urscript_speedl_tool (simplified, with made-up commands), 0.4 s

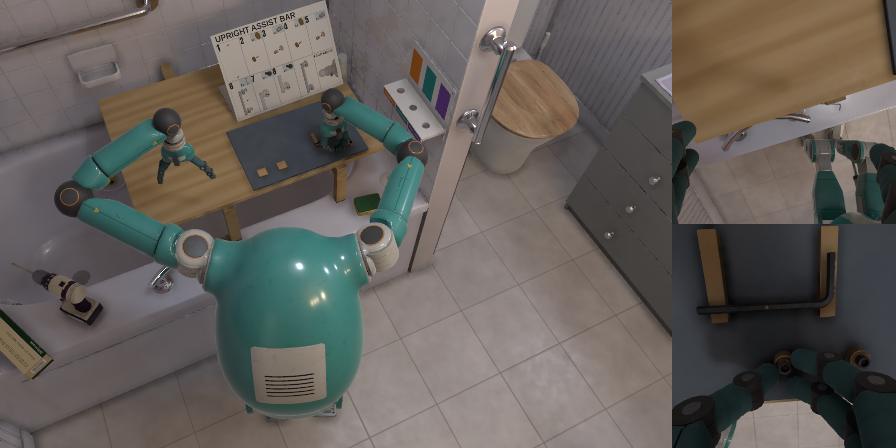R 25 1498 1227, 5 100 4, 90 -6 43, 7, tips 0 -13 146, 12 13 147, -12 9 147. L -415 1356 998, 0 100 0, 100 0 7, 126, tips 0 75 145, 12 -74 147, -12 -74 147. Base. Camera 2329, 2 85 53, 100 -2 0

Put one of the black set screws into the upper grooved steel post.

right: speedl(in_tool([0.000, 0.000, 0.000, 0.00, 0.00, 0.00]), a=5)
right: rq_move(255)
right: set_thumb([0.000, 0.017, -0.003])
right: set_index([0.000, -0.013, -0.002])
right: set_middle([0.000, -0.002, -0.002])
left: speedl(in_tool([0.000, 0.000, 0.000, 0.00, 0.00, 0.00]), a=5)
left: rq_move(0)
left: set_thumb([0.000, 0.000, 0.000])
left: set_index([0.000, 0.000, 0.000])
left: set_middle([0.000, 0.000, 0.000])
set_base([0.000, 0.000, 0.000])
